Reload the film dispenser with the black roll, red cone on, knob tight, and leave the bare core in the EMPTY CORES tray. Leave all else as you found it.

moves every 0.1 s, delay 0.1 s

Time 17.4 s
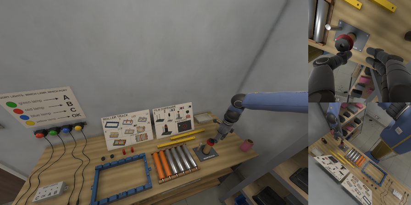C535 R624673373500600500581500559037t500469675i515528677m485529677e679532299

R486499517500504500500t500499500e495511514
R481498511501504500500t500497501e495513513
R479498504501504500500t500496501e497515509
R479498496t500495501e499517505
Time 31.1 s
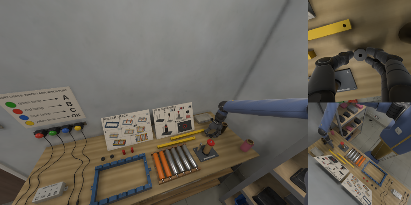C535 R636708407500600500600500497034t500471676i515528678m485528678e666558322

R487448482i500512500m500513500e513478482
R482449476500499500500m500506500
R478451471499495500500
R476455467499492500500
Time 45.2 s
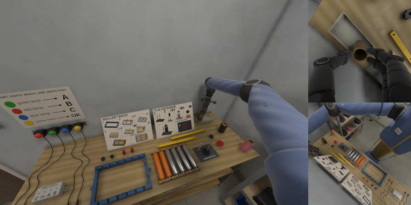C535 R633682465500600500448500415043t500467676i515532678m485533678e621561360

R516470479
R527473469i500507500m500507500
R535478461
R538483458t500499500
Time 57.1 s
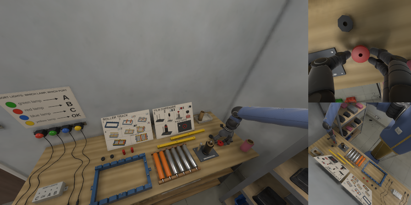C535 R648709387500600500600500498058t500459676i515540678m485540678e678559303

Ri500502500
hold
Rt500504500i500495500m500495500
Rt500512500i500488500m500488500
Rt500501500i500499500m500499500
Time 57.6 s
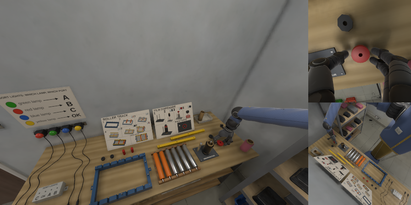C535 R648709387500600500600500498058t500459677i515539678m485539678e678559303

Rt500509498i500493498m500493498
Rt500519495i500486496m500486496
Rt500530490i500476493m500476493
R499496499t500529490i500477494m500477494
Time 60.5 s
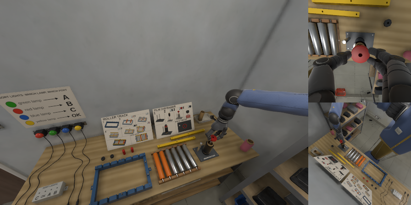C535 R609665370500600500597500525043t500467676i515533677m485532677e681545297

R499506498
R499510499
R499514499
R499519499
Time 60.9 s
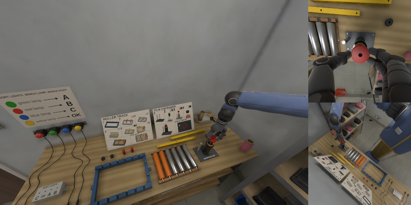C535 R609669369500600500597500525043t500467676i515533677m485532677e681547298

R499522499e497506506
R499519499e498504504
R499513499
R499506498
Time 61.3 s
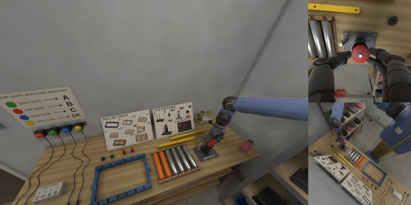C535 R609677369500600500597500525043t500467676i515533677m485532677e680548300

hold
hold
R499500499t500522493i500483496m500483496
Rt500508498i500494499m500494499
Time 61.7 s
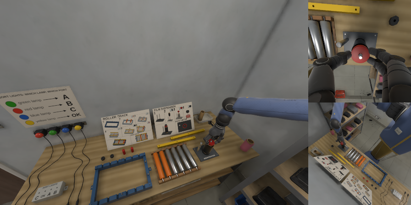C535 R609678369500600500597500525044t500466676i515533677m485533677e680548301

R499499499t500499500i500501500m500501500
R499497499t500498500i500502500m500502500
R499489499t500497500i500503500m500503500
R499480499t500497500i500504500m500504500
R500471501500501500500t500494500i500506500m500506500
R503468505500503500500
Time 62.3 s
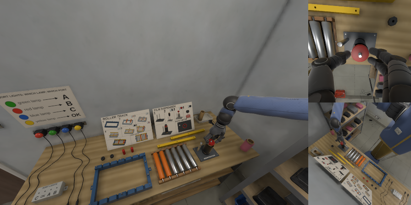C535 R609674369500600500597500525051t500462676i515536677m485536678e680547299

R511477516500508500500
R518491528499512500500e497495507
R525507538499515500500i500501501e493498515
R528518543500516500500e489502521
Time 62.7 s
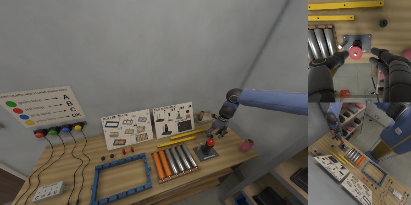C535 R614666376499600500599501515060t500458676i515541677m485540678e681545299

R529527542500512499500
R527531539501506499500t500499501
R525535536
R523538533
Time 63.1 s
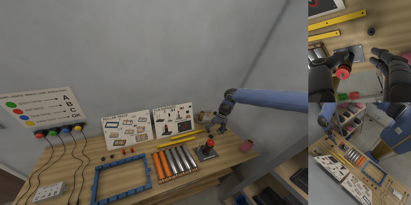C535 R626678393499600499600501498061t500457676i515542678m485541678e675547308

R519541527
R514541521
R508533512e489514518
R502521504
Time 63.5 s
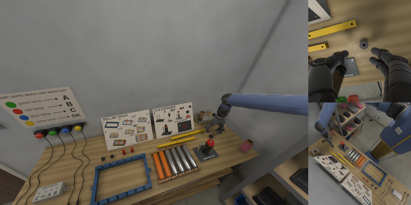C535 R634695406499600499600501498062t500457677i515542678m485541678e669554318

R499510499
R499503498
hold
R499499499
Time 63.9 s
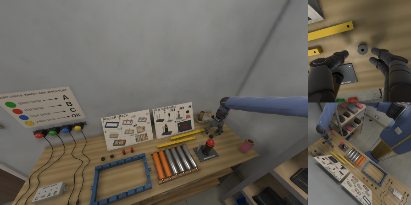C535 R635701407500600500600500498062t500457677i515542678m485541678e668556320

hold
hold
R501504499t500505500i500495500m500496501
R503511498
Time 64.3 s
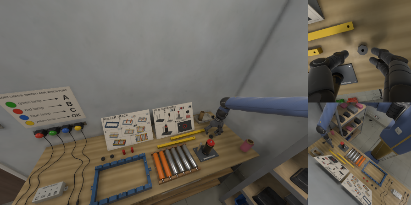C535 R635702407500600500600500498062t500457677i515542678m485541678e668557320

R504518498t500506500i500494500m500495501
R504521499t500504499i500497499m500497499
R502518499t500512497i500491498m500491498
R500512498t500501500i500499500m500499500
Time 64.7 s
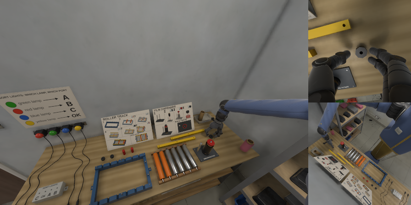C535 R637710407500600500600500498049t500464676i515535678m485535678e666561322

R498505499
hold
Ri500501500m500501500
hold
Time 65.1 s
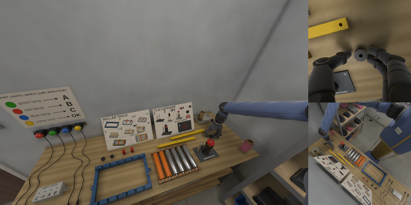C535 R637712407500600500600500498048t500464677i515534678m485534678e666562322

Rt500505500i500496500m500495500
Rt500512500i500488500m500488500
Rt500512500i500488500m500488500
Rt500504499i500497499m500497499
Rt500512495i500492497m500491497
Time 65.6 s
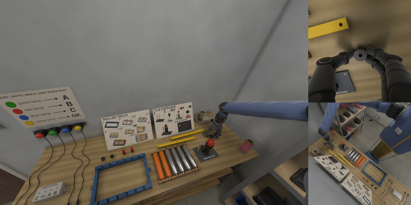C535 R637713407500600500600500498031t500473677i515526678m485526678e666562322

Rt500523490i500484494m500483493
R499496498t500528488i500479493m500478492
R499488498i500478492
R499477498500499499500i500477492m500478493
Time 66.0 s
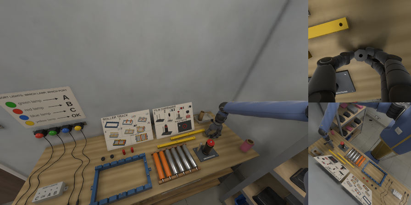C535 R637712407500600500600500498027t500476675i515526677m485525677e666561322

R496463496500495499500
R493452491500491500500
R488446484500486500500m500479492e512475483
R484445478499483500500
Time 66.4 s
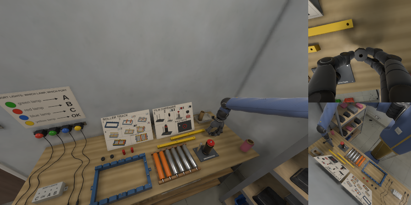C535 R636699405500600501600500505026t500476675i515525677m485523678e670555317

R479448472499482500500
R476453467499481500500
R473459463498481500500
R470464460498481500500
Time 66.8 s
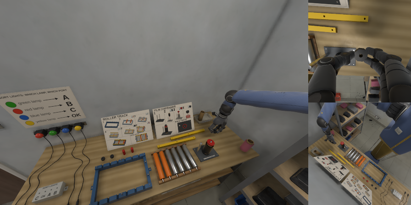C535 R629678395500600502595499530025t500476675i515525677m485522677e676546307

R468470457498482500500m500482494e508492484
R467477456499483500500e507493485
R470488459499486500500
R474498466498490500500
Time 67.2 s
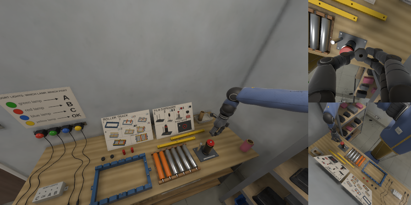C535 R616666378501600501584499554024t500476675i515525677m485521677e680543299

R484506479498494500500
R493510491
R498509496
R499504498
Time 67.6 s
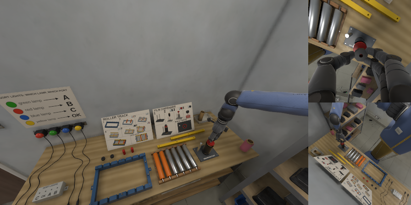C535 R609667369501600500579499562024t500477675i515526678m485520677e681543298

Rm500485494
hold
hold
hold
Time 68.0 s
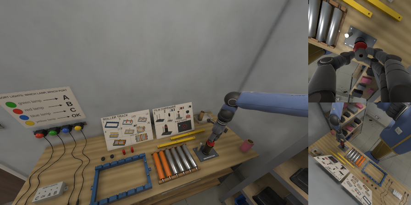C535 R609668369501600500579500562024t500477675i515526678m485520677e680544298

R498502499
R499505499500499501500
R499506499
R499506499
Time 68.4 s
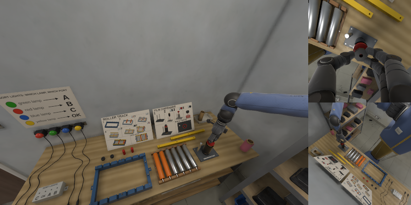C535 R609671369500600500578501563024t500477675i515526678m485520677e680545298

R499506499
R499505499501503500500
R498502499501520500500i500476491e499501501
R498501500500537500500
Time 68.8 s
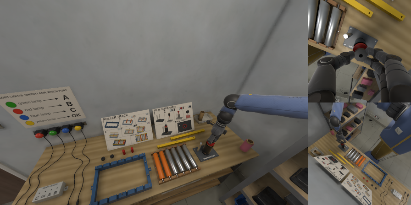C535 R609673369500600500581500559024t500476675i515525677m485521677e680546299

R498501501499546501500
R498501501500549501500
R499501501500549501500e501504498
R499501501500549501500
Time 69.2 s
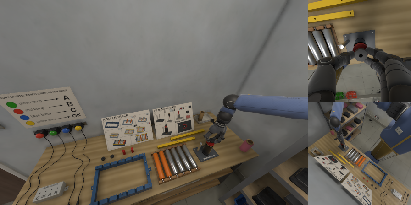C535 R609673370500600500599500489025t500476675i515525677m485522677e680547300

R499501501500548501500
R500501500500548500500e501502499
R500501500500549500500
R500501500500546501500
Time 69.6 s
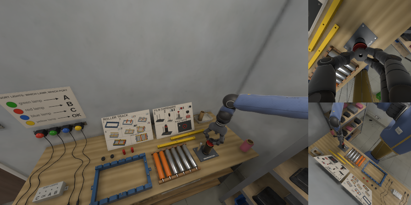C535 R609673370501600500575499434025t500476675i515525677m485523677e680548300

R500501499501529501500m500481493
hold
R499501499501502500500
hold
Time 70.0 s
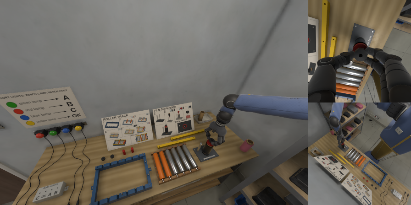C535 R609673370500600500548500412025t500476675i515525677m485523677e680549300

hold
R501500498t500520492i500482494m500486496
R504500497500501500500t500507498i500494499m500495499
R507499497500502500500t500499500i500501500m500501500
R511499496501503500500t500499500i500503500m500503500
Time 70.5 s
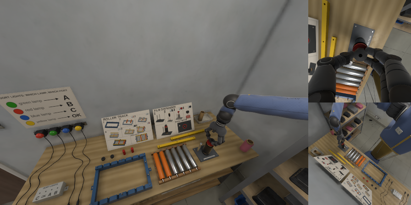C535 R610673370500600500548500412026t500475676i515525677m485523677e681549299

R517499495501504500500t500499499i500505500m500504500
R520499492500504500500t500500499i500505500m500504500
R518499485500505500500t500499499i500505501m500506501
R514498479500506500500
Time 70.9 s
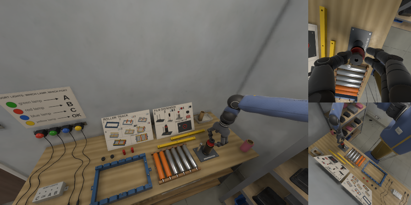C535 R615673369500600500543500410039t500466677i515528677m485526677e683550293

R507498475500507500500t500502499m500504501
R499498474499507499500
R489498475499506499500t500506499i500501500
R480498479500505500500m500501500
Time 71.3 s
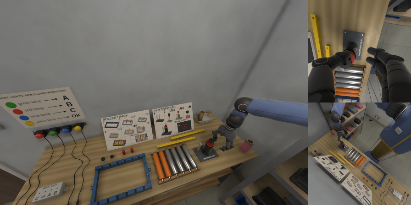C535 R619673360500600500533500406045t500464676i515531678m485531678e686552284

R475498486500505500500e498498505
R474499493500505500500e495496513
R474499503499505500500t500496501e493495520
R477500510499506500500t500495502
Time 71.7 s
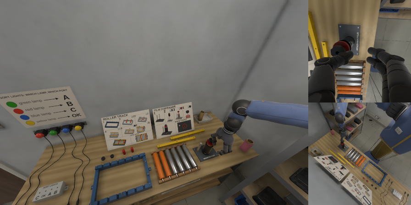C535 R611672355500600501525501403039t500471675i515532678m485532678e686550287

R483499517500507500500t500494502
R490499520500507500500t500492502
R499499521500506500500t500491502
R507499520500506500500t500491502
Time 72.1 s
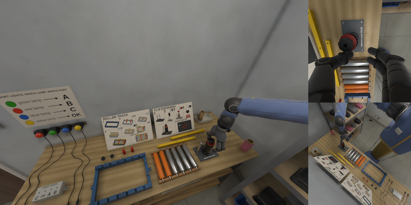C535 R605672360500600500516500401039t500470676i515532678m485532678e682548296

R516499515500507500500t500492502
R520499508500508500500
R521499499500508500500t500499500
R519498492501507500500t500502499e509502480
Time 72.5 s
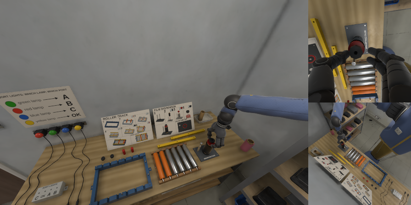C535 R610672367500600500507500400050t500460678i515532678m485532678e682548296

R514498484501507500500t500505499
R507498480500507500500t500506499
R499499477500507500500t500507499
R491499477500506500500t500508498
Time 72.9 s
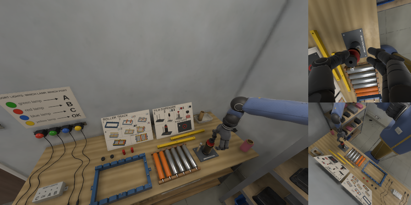C535 R616673362500600500497500400050t500459678i515532678m485532678e685550288

R482499480500506500500t500510498
R474498485499505500500t500510498
R471498495499505500500
R472499503499505500500t500499500e491496522
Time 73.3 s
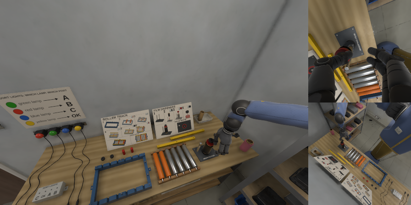C535 R609673355500600500485500401039t500471675i515532678m485532678e684551290

R477500511500505500500t500497501e489495524
R483499516500506500500t500496501
R490498520500506500500t500494502
R497498522500506500500t500493502
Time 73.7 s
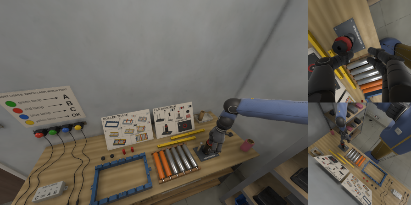C535 R602672358500600500478500402038t500472675i515532678m485532678e682548297

R506498520500507500500t500492502
R513499516500507500500t500492502
R520499509500507500500t500492501
R522499501500507500500
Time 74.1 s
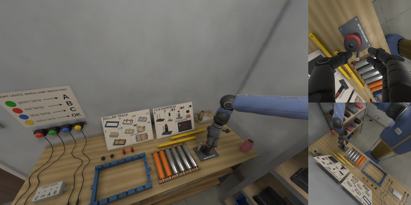C535 R603672367500600500470500405044t500466677i515532678m485532678e680547301

R515499498501505500500
R505498499t500501500
R499497500t500503500
Rt500504500
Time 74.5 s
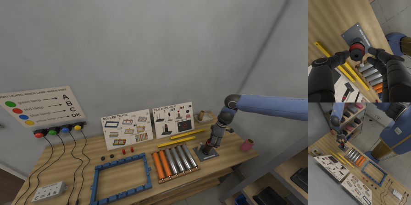C535 R609672368500600500463500407049t500460677i515532678m485532678e681548297

Rt500505499
Rt500505499
R500499497500499500500t500505499
R505499493500494500500t500505499
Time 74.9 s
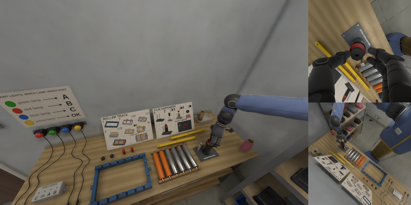C535 R609672368500600500463500407047t500463677i515532678m485532678e681548297

R511499489500488500500t500506499
R514499484500484500500
R514499481500482500500t500507499
R510499479500480500500t500508498
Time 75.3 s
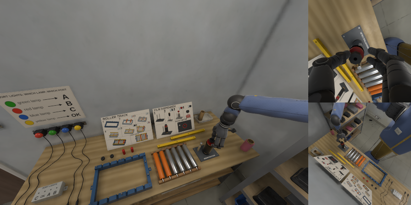C535 R613672365500600500477500403047t500462677i515532678m485532678e684549292

R505500479500480499500t500510498
R498500481499479499500t500510498
R492499484499479500500t500508498
R490498489500479500500e501500496
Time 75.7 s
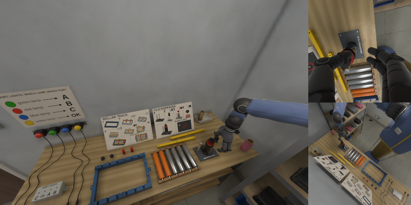C535 R616672358500600500505500400041t500469676i515532678m485532678e686551285

R488499493500479500500t500499500e500497501
R488499498500480500500t500497501
R488499502500480500500t500495502
R489499508500480500500t500494502
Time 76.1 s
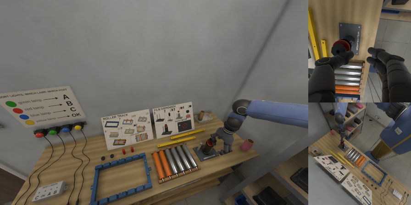C535 R612672355500600500534500406037t500472675i515532678m485532678e686550286

R491499513500480500500t500492502
R494499517500480499500t500492502
R499499520500481499500t500492501
R504498522500481500500t500493501e495495510
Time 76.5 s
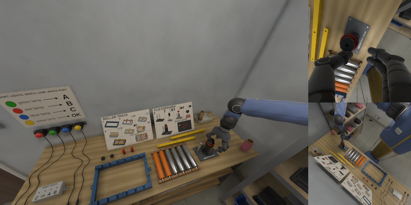C535 R609672360500600500560500420041t500469676i515532678m485532678e684549293

R510498523500481500500
R514498519500481500500
R516498516501481500500t500501500
R518498512501481500500t500503500
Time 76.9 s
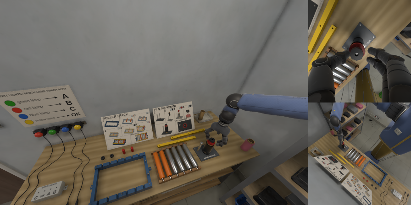C535 R612671368500600499580500440049t500461677i515532678m485532678e682546296

R518498507501481499500t500504499
R518498502500481499500t500505499
R517498498500480499500t500506499
R515499493500480500500t500507499e506500487
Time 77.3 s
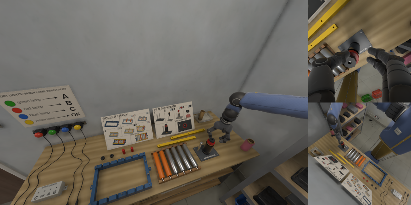C535 R620671373500600500593500464049t500460677i515532678m485532678e683547294

R511499488500480500500t500507499
R505499484500480499500t500505499
R499499484500479499500
R493499486500479500500t500498500
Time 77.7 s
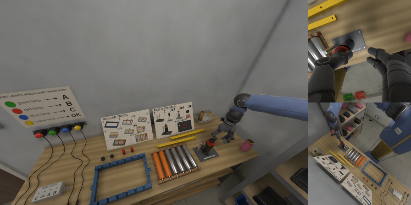C535 R625672370500600500600500492039t500470676i515532678m485532678e685548288

R489499489500480500500t500496501
R485499493500480500500t500495501
R482499497500480500500t500494502
R479499502500481500500t500492502e493495516
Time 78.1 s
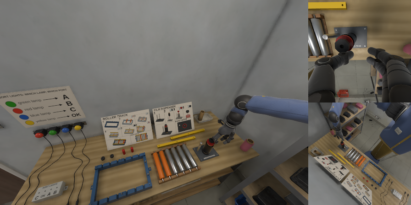C535 R621672366500600500597500525038t500472675i515532678m485532678e685549288

R477499506500481499500t500492502
R477498513501481500500t500492501
R479498517501482500500t500495501
R487499511500489500500
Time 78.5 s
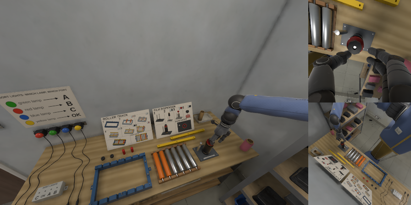C535 R614672368500600500587500548046t500464677i515532678m485532678e682547296

R493499503t500501500
Rt500502500
R499497497501500500500t500503499
Rt500504499
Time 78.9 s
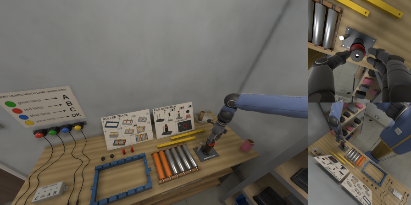C535 R611673370500600499582500557048t500462677i515532678m485532678e681546298

Rt500504499
Rt500501499i500496500m500496500
R498499499500501500500t500501500i500493500m500493500
R497499498500502500500t500508498i500495499m500495499
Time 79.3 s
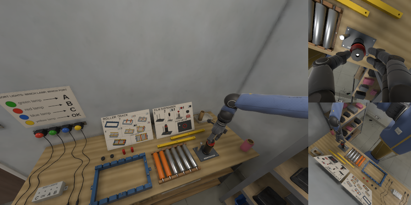C535 R611672371500600500582500557046t500464677i515532678m485532678e680546299

R497498497500503500500t500519495i500490497m500490497
R497498497500504500500t500528490i500484494m500484494
R497498497500509500500t500527490i500484494m500484494
R498498498500517500500t500529489i500484495m500481494
